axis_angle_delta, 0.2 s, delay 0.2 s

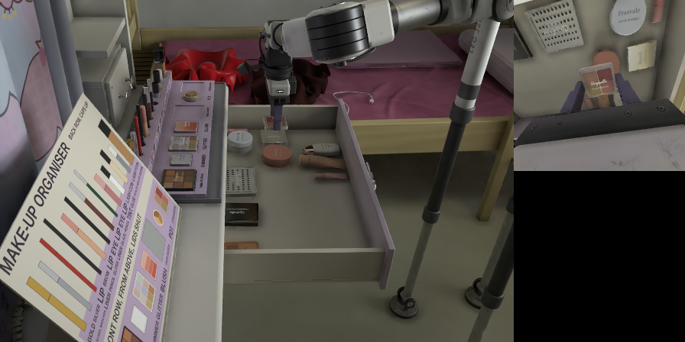R 594 -230 139, 0 0 -100, -12 -99 0, 56. Base. Camera 884 899 804, -17 -80 -58, -98 20 2

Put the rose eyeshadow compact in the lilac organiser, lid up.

position: 4.9 -9.4 5.0; rotation: -0.23 0.15 -0.96 1.5; gripper: 5.0
base: 0.0 0.0 0.0
